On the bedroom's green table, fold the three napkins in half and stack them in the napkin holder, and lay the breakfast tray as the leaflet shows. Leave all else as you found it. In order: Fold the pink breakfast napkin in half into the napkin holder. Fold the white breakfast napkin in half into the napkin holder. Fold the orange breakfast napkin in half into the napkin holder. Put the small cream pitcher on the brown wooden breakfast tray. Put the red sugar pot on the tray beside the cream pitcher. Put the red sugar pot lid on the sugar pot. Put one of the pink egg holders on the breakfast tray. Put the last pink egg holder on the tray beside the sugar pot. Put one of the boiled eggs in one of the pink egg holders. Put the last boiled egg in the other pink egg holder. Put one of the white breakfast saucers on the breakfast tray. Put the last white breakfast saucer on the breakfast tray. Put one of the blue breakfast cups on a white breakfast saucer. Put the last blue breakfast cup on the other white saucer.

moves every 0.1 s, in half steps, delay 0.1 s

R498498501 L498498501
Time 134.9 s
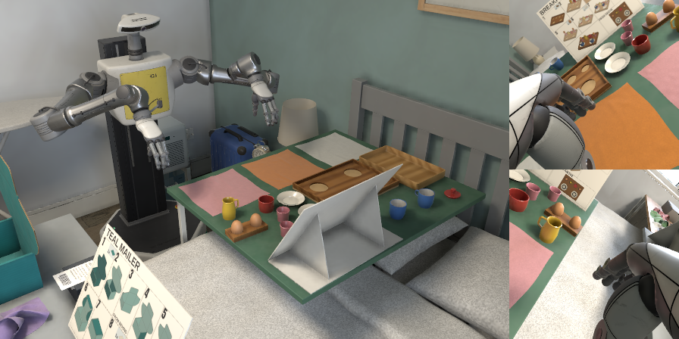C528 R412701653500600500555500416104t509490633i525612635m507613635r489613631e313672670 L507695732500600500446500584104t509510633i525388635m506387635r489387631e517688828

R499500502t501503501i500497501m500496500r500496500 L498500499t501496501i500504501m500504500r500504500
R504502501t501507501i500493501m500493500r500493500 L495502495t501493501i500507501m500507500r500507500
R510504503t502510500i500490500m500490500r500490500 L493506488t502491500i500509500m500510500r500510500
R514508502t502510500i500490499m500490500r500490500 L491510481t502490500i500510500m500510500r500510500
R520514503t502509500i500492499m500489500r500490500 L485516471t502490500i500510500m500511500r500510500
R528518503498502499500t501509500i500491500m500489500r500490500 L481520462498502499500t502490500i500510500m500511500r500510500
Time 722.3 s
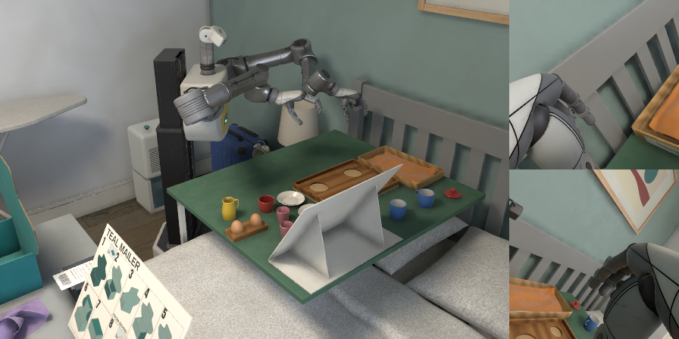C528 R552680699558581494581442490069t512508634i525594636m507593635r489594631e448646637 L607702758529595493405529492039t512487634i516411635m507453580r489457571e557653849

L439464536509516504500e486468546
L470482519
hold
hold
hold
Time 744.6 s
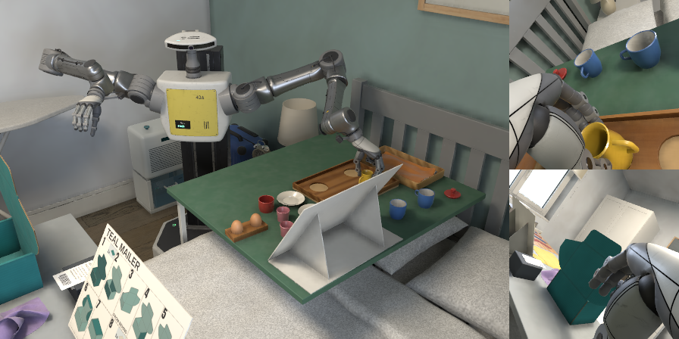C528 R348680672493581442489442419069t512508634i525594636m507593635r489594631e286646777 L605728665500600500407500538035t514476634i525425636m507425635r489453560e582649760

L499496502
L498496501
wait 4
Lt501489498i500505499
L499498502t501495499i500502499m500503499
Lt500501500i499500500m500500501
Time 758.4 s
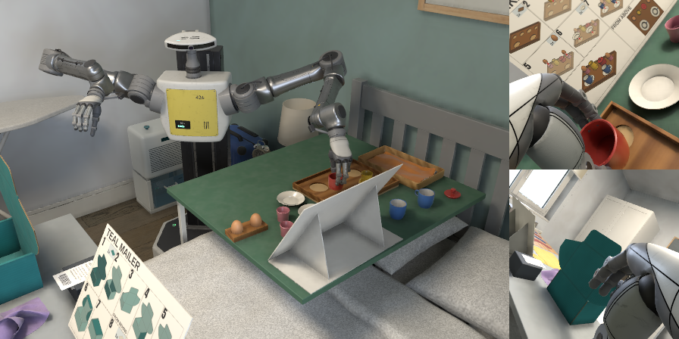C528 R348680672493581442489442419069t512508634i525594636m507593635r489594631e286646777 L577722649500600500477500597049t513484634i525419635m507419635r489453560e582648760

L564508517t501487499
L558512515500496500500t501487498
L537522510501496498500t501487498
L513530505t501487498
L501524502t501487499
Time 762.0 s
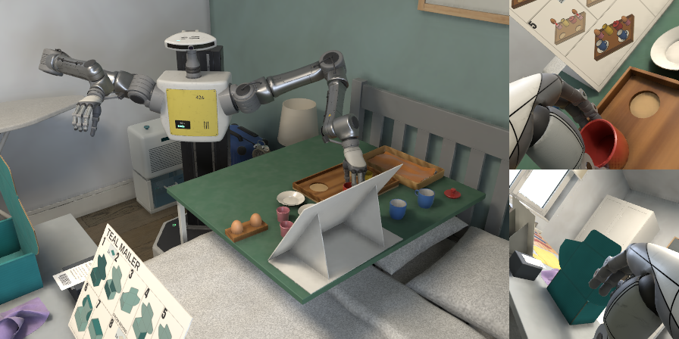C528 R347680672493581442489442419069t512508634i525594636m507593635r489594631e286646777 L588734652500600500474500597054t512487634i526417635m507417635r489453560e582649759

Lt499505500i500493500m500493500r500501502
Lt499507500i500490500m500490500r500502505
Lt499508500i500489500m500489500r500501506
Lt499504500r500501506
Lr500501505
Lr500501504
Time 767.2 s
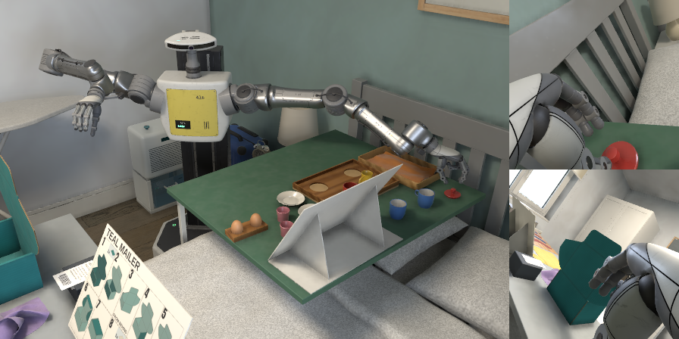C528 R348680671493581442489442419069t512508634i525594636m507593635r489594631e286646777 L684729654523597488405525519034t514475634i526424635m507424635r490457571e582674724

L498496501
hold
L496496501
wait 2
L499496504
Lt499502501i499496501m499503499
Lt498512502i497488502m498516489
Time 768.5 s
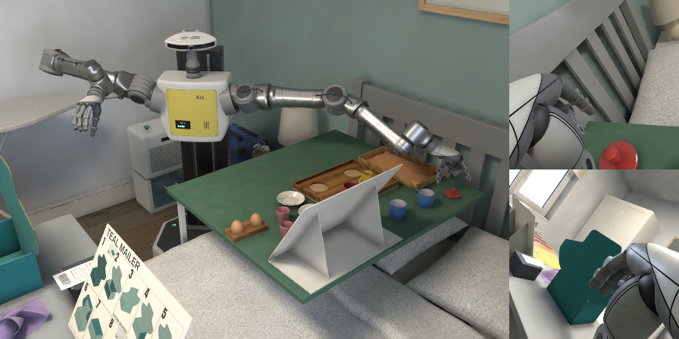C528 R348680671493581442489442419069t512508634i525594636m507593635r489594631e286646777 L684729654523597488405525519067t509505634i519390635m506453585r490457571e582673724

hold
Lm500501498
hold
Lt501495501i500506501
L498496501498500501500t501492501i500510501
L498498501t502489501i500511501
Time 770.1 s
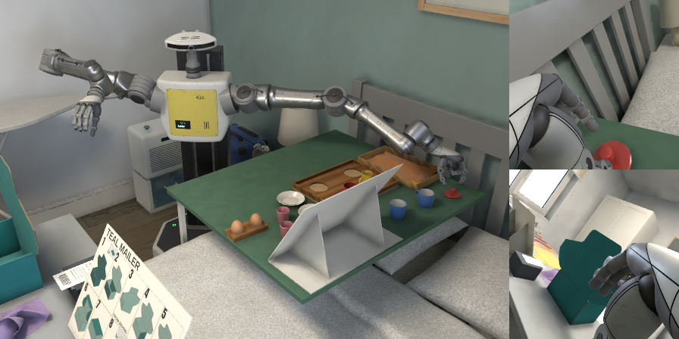C528 R348680671493581442489442419069t512508634i525594636m507593635r489594631e286646777 L684731654516595474402518508021t514476634i517423636m506453580r490457571e582675725

L499502502490494508500t500502500i500502500m500499500r499500500
L499502502490496506500t500499500
L499502502490496506500t500499500i500501500
L501500504490494506500t500493499i500507498m500500498r501500498
L501500504490494506500t500498500i499501500m500501500r501500500
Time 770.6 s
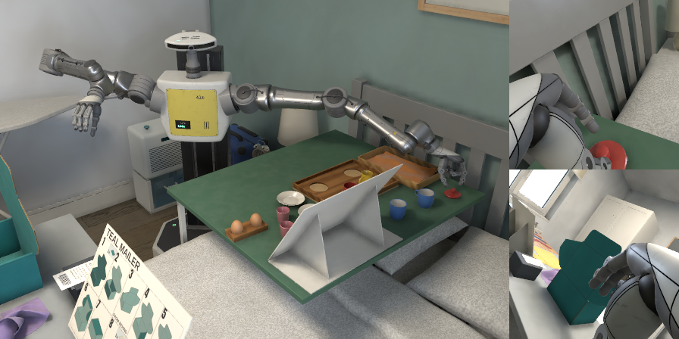C528 R348680672493581442489442419069t512508634i525594636m507593635r489594631e286646777 L685732653511593465401513502018t515474634i517427635m506453580r489457571e582676724

L499500504490494506500t500499500i500501500
L499502504490496506500t500496499i501504499m500500499r500500499
L499502504490496506500t500501500i500499500m500499501r500500501
L499500504493496504500t500501501i499497501r500500501
L499500502495496505500
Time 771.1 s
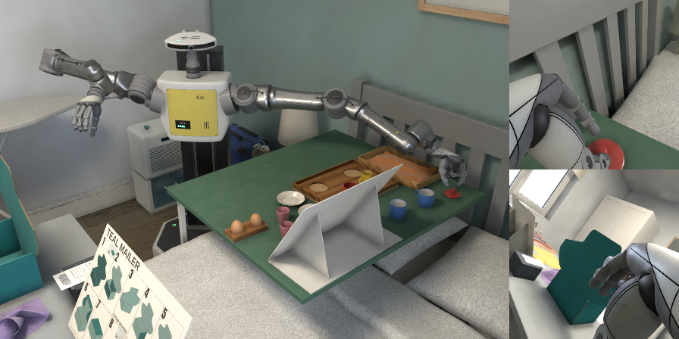C528 R348680672493581442489442419069t512508634i525594636m507593635r489594631e286646777 L685733654508590458400508497016t515472634i517427635m507453580r490457571e582677725

L498498501495498503500
hold
hold
hold
hold
hold
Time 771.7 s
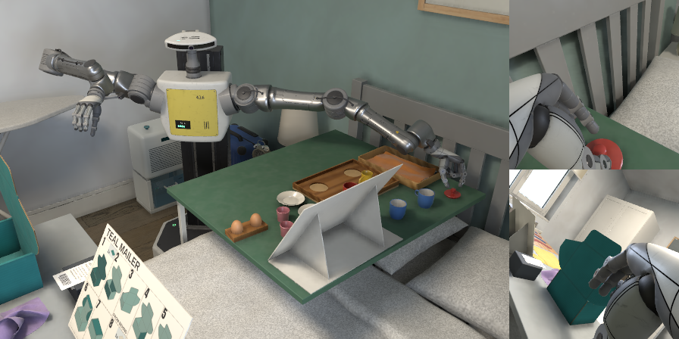C528 R348680672493581442489442419069t512508634i525594636m507593635r489594631e286646777 L685733653507590456400506496017t515473634i516426636m507453580r490457572e582678724

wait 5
L499498504
L499500504
L497504503
L498506501
L498508501
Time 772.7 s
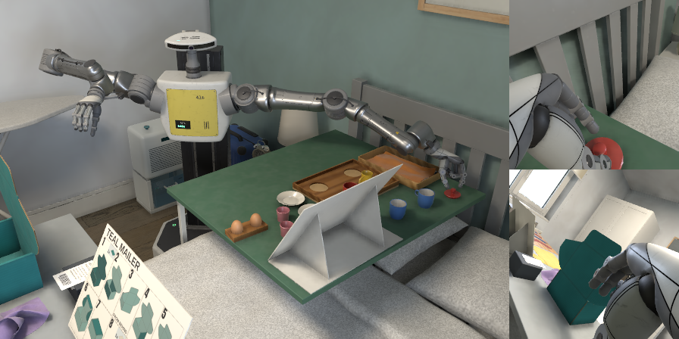C528 R348680672493581442489442419069t512508634i525594636m507593635r489594631e286646777 L685734654507590456400506496017t515473634i516426636m507453580r490457572e582679724

L497512503
L499510504
L499508504
L498504501
L498502501
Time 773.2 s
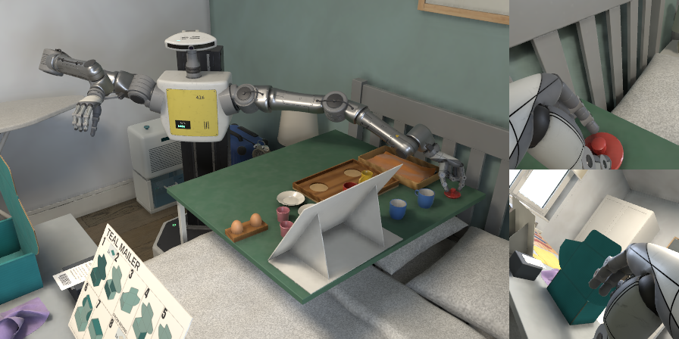C528 R348680671493581442489442419069t512508634i525594636m507593635r489594631e286646777 L685738654507590456400506496017t515473634i516426636m507453580r490457572e582681724

hold
hold
Lt501497500i500503500
Lt501494500i500506500
Li500506500
Lt501495500i500507500
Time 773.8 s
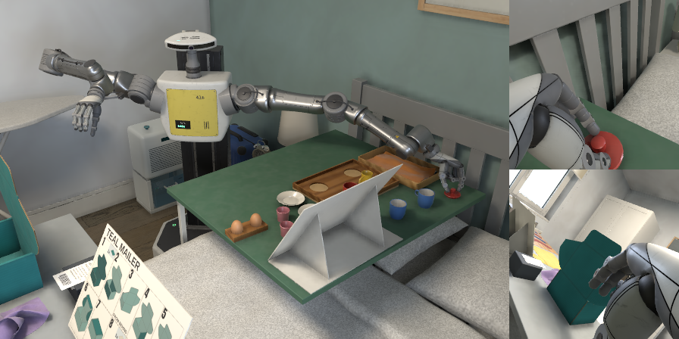C528 R348680672493581442489442419069t512508634i525594636m507593635r489594631e286646777 L685738654507590456400506496010t516468634i516430636m507453580r490457572e582681723

Lt501496500i501507500
Lt501496500i501507500
Lt500499500i500504499
Lt501494498i501507497m500500498r500500498
Lt501491497i502510496m500500496r500500497
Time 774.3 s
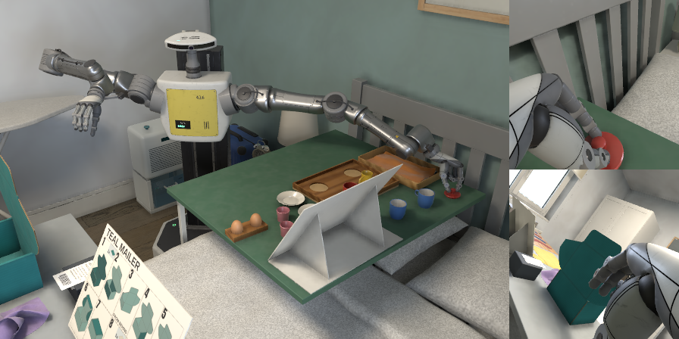C528 R348680672493581442489442419069t512508634i525594636m507593635r489594631e286646777 L685738654507590456400506496006t516466635i517436636m507453580r490457571e582681723

Lt501490497i501508497r500500497
Lt501490497i501509497m500500497r500500497
Lt501491498m500500497r500500497
Lt501491498m500500497r500500497
hold
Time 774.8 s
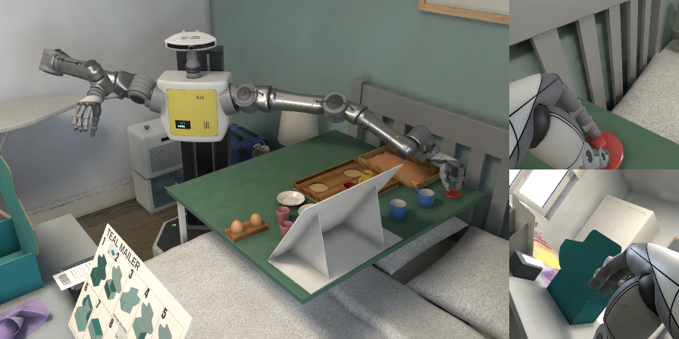C528 R348680672493581442489442419069t512508634i525594636m507593635r489594631e286646777 L685738654507590456400506496005t516465634i517436635m507452574r490457566e582681723

Lt501491498i501509498m500500497r500499497
L497496503
L495490503t501490497m500500497r500499497
L495484503t501490497m500500497r500499497
L495474505
L492462506t501491498m500500497r499499499
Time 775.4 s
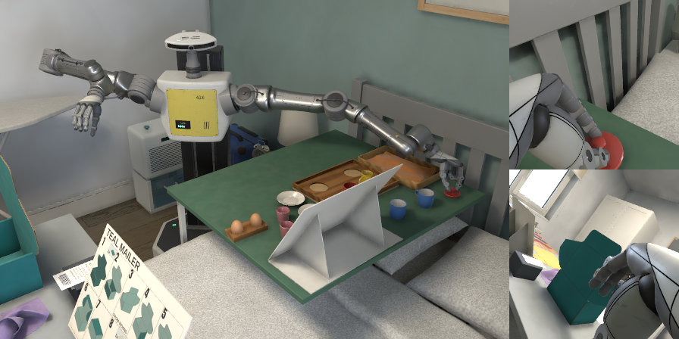C528 R348680671493581442489442419069t512508634i525594636m507593635r489594631e286646777 L685736654507590456400506496005t516465634i517436636m507452570r489455561e582678725

L484450506500504500500
L474442504500508500500
L464446503499514502500
L456452503498520501500
L450454501498524499500
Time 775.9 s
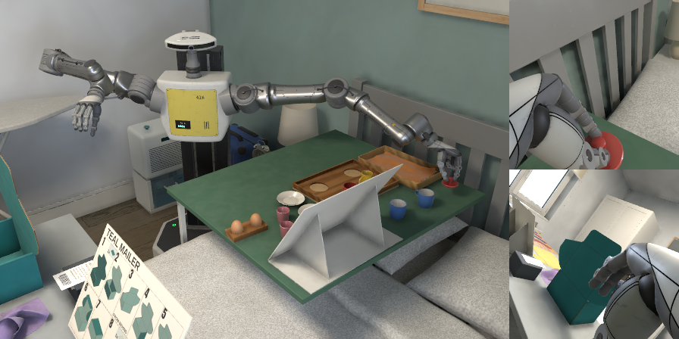C528 R348680672493581442489442419069t512508634i525594636m507593635r489594631e286646777 L679724654504590456400506503005t516465635i517436636m507452568r489454561e584665737

L450454501500524500500
L451456499499524502500
L449458499499524502500
L446460500499526502500
L446464502499526502500
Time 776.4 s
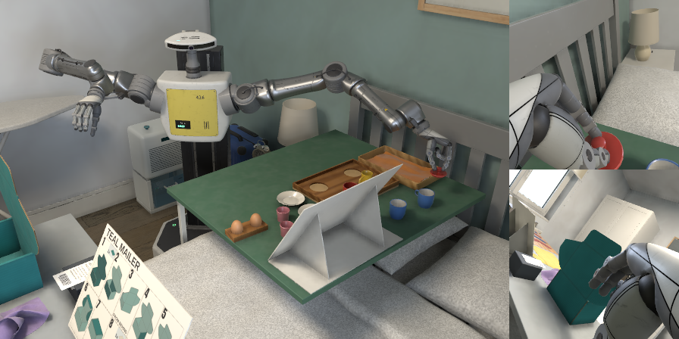C528 R348680671493581442489442419069t512508634i525594636m507593635r489594631e286646777 L666713654496590456403507524005t516465635i517436636m507452568r489454561e583654748

L442474501499528502500
L438484500500528500500
L436492500500530500500
L436496500499530502500e499492527
L436498500499530502500
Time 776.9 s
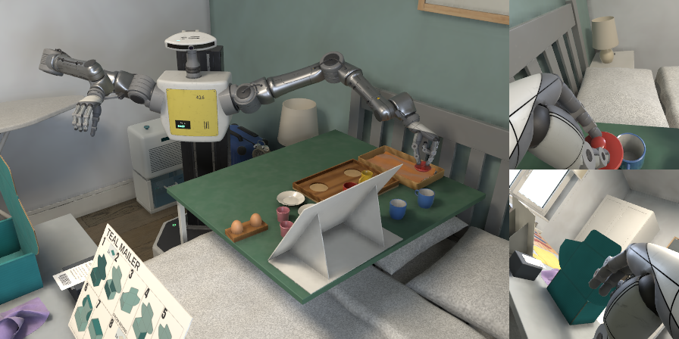C528 R348680671493581442489442419069t512508634i525594636m507593635r489594631e286646777 L650709653485590459412507547005t516465635i517436636m507452568r489454561e582648757

L434498499499530502500
L434498499499528502500
L436496500500528500500
L436496500500530500500
L436498500501530502500
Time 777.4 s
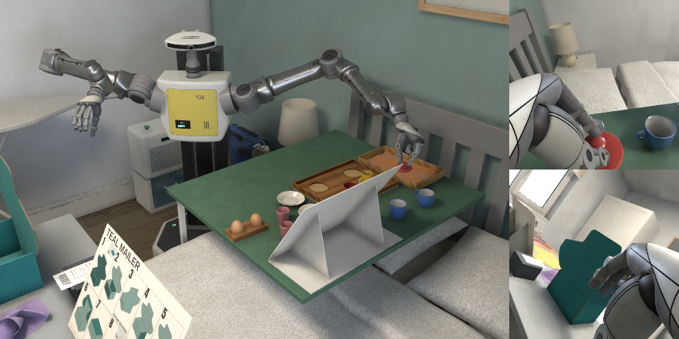C528 R348680672493581442489442419069t512508634i525594636m507593635r489594631e286645776 L633709653475590464427507568005t516465635i517436636m507452568r489454561e581647763

L436498500501530502500
L435496497499530502500
L435496497500530500500
L434498499500530500500
L436500500499530502500
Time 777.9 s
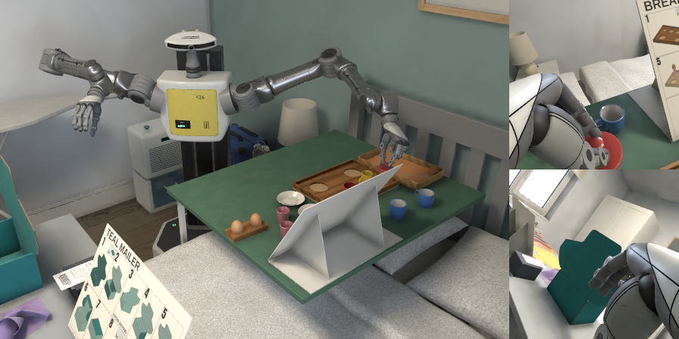C528 R348680672493581442489442419069t512508634i525594636m507593635r489594631e286645776 L616709653466590472448507585005t516465635i517436636m507452568r489454561e581647766

L436502498499528502500
L436504498499528502500
L435506497500530500500
L435504497500530500500
L438508498499528502500
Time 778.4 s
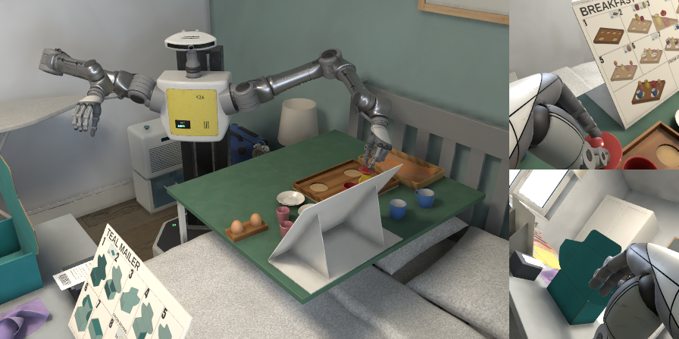C528 R348680672493581442489442419069t512508634i525594636m507593635r489594631e286645776 L599710652460590482472507596005t516465635i517436636m507452568r489454561e582649765

L449520499499522502500
L463534501502516501500
L479538501500510500500
L491536502
L498524501
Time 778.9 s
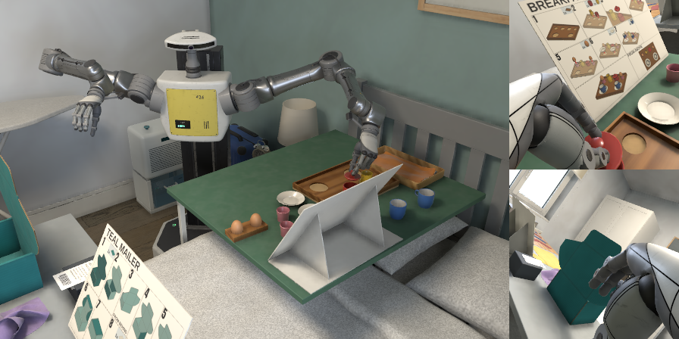C528 R348680671493581442489442419069t512508634i525594636m507593635r489594631e286645776 L589718652458590488487507599005t516465635i517436636m507452568r489454561e583650762

L499514502
L499504502
hold
hold
L499500504
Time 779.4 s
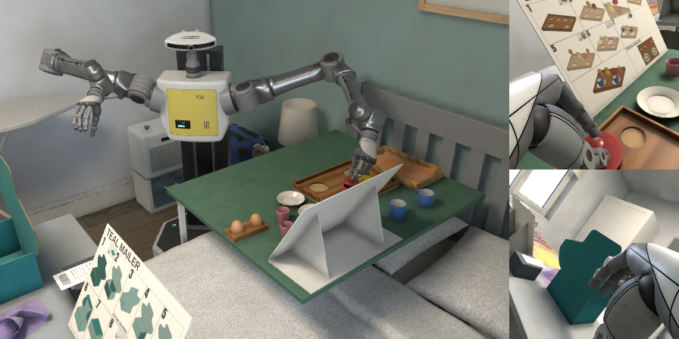C528 R348680672493581442489442419069t512508634i525594636m507593635r489594631e286645777 L589721652457590488487507599005t516465635i517436636m507452568r489454561e583650761

L499502504
L499504504
L498504501
L498504501
L498504501
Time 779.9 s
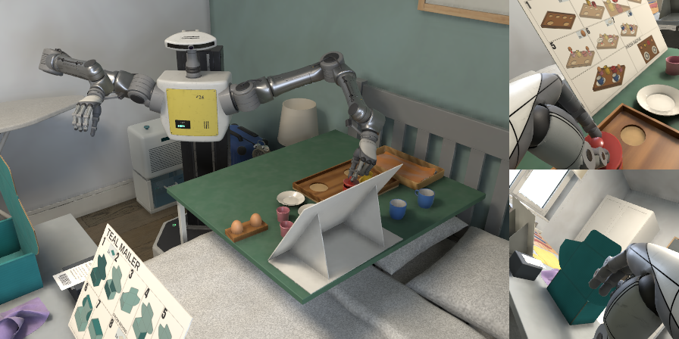C528 R348680672493581442489442419069t512508634i525594636m507593635r489594631e286645777 L588723652457590488487507599005t516465635i517436636m507452568r489454561e583651761

L499504504
L499502504
L499502502
L498504501
L498504501
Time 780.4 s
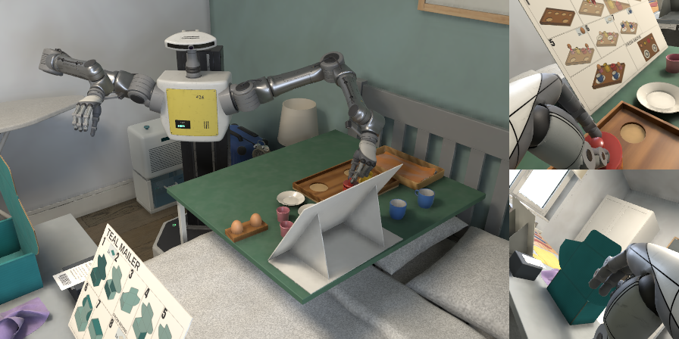C528 R348680672493581442489442419069t512508634i525594636m507593635r489594631e286645777 L588725652458590488487507599005t516465635i517436636m507452568r489454561e583651760

L499504502
L499504502
L499504502
L499502502
L499500502
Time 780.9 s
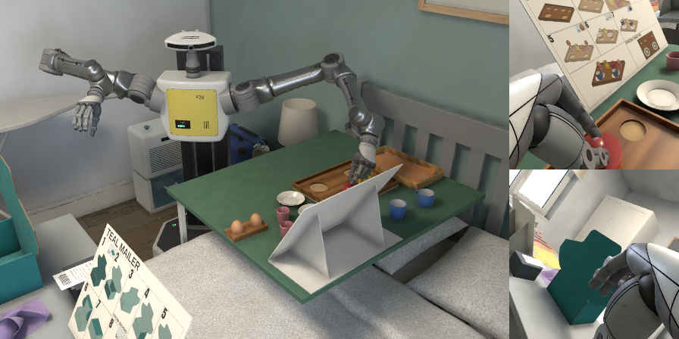C528 R348680672493581442489442419069t512508634i525594636m507593635r489594631e286645777 L589726652457590488487507599005t516465634i517436636m507452568r489454561e583651760

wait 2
Lt501495499i501504499
Lt500501500i500501500
Li500499500
Lt500501500
Lt500501500i500499500
Lt500501500i500499500
Lt499505499i499495499m500500501
Lt499507499i499491499m500502504r500502505
Lt499506500m500501508r500501506
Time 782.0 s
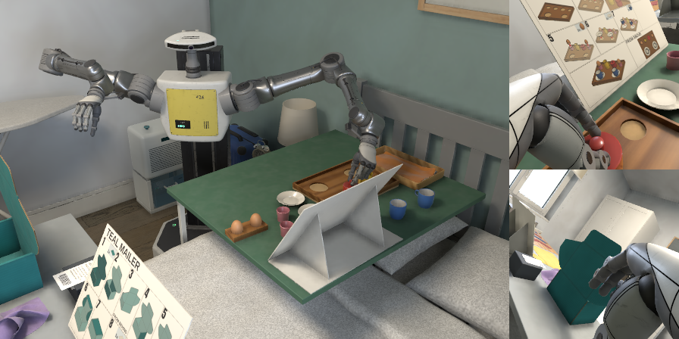C528 R348680672493581442489442419069t512508634i525594636m507593635r489594631e286645776 L589727652457590488487507599013t515471634i516430635m507453569r489455562e583651760

Lt500503500m500501506r501501506
Lr501501506
Lm500500502
L498494501m500500502
L498488501m500500502r500500501
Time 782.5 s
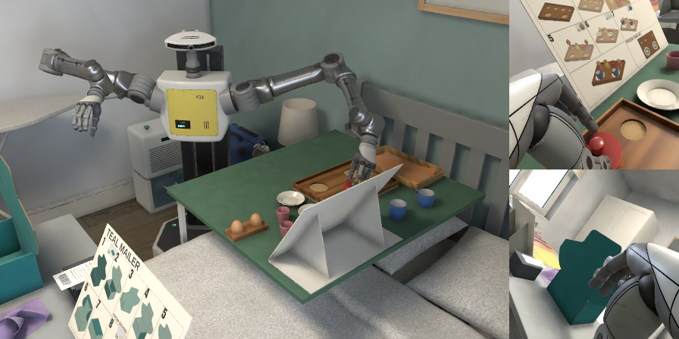C528 R348680672493581442489442419069t512508634i525594636m507593635r489594631e286645776 L589726652457590488487507599018t515474634i516425635m507454576r490457571e583651760

L499478502m500500502
L499466504m500500502
L486460496502496499500t499504500i500496500m500500502
L465462485503490495500t499507500i500493500m500499502
L461472484502490492500t498510500i500490500
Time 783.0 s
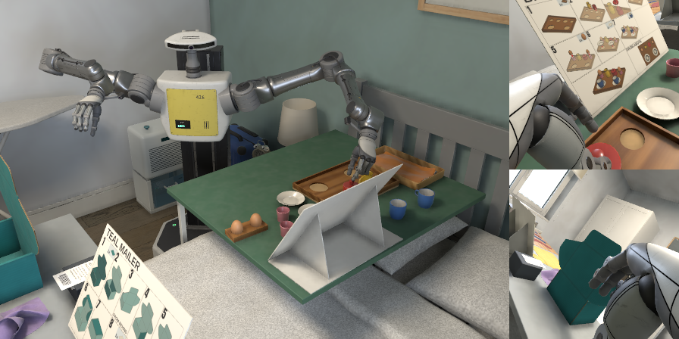C528 R348680672493581442489442419069t512508634i525594636m507593635r489594631e286645776 L586719651459591488484505599023t514477634i516421635m507454579r490457571e582649762

L475484491t498511500i500489500
Lt498511500i500489500
Lt498511500i500489500m500500501
Lt498511500i500490500
Lt498511500i500490500
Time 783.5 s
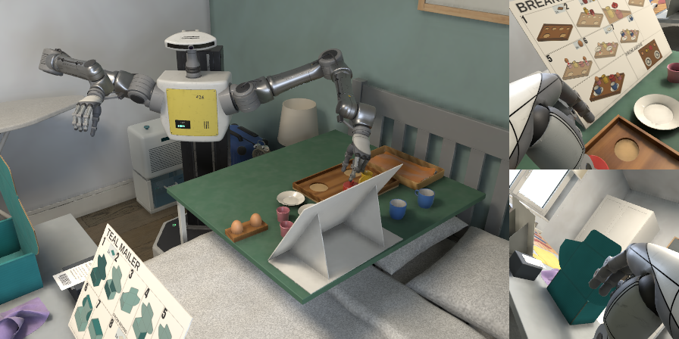C528 R348680672493581442489442419069t512508634i525594636m507593635r489594631e286645776 L583717649462591488482506598050t511494634i516403636m507453580r490457571e582648763

hold
L494498500500498500500
L472496489503492495500e499500496
L448492476507486489500
L432488468505484487500
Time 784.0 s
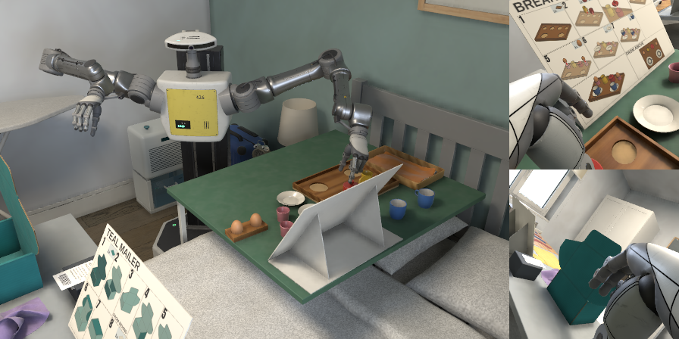C528 R348680672493581442489442419069t512508634i525594636m507593635r489594631e286646777 L578717647466593488477503597061t510502634i516397636m507453581r490457571e582648762

L428488467504482486500
L428490469503482488500
L432488468503482488500
L434492466505482489500
L434494466505482489500
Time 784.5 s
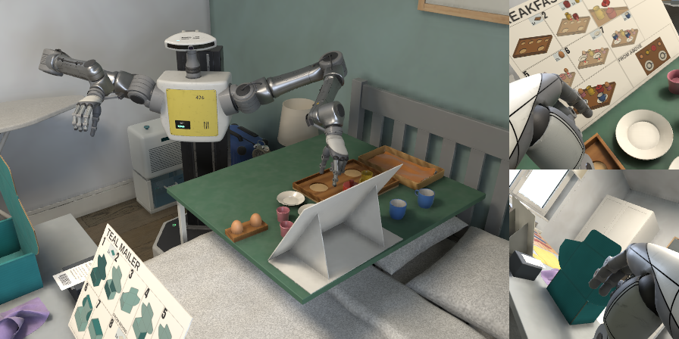C528 R347680672493581442489442419069t512508634i525594636m507593635r489594631e286646777 L560715637479597489461502592061t510502634i516397636m507453581r490457571e582650752

L432500468505482489500
L432504468507482489500
L434508466507484489500
L434512466507484489500
L434512468508484492500e478532403
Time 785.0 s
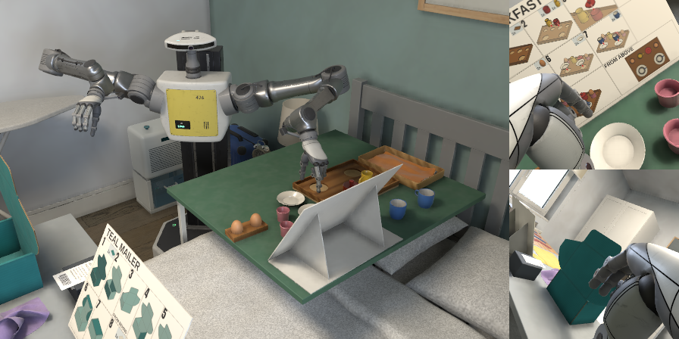C528 R347680671493581442489442419069t512508634i525594636m507593635r489594631e286646777 L543717628490599492447501585061t510502634i516397636m507453581r490457571e581659731

L434512468508484492500
L434512468509484490500
L436514469509484490500
L445510473506486491500
L458508481503488495500
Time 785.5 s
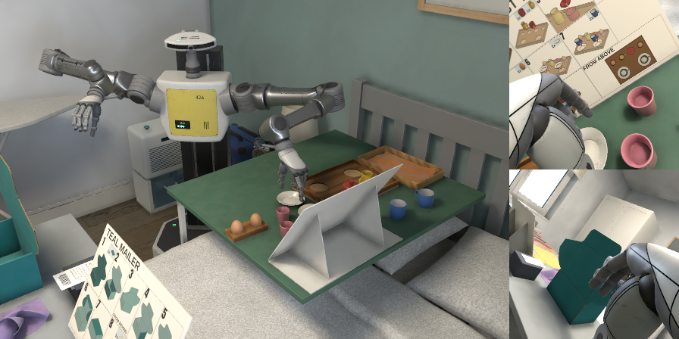C528 R347680671493581442489442419069t512508634i525594636m507593635r489594631e286646777 L527720620498600499435500576061t510502634i516397636m507453581r490457571e572667707

L472504489503492497500
L483502493
L492500498501498498500
hold
hold
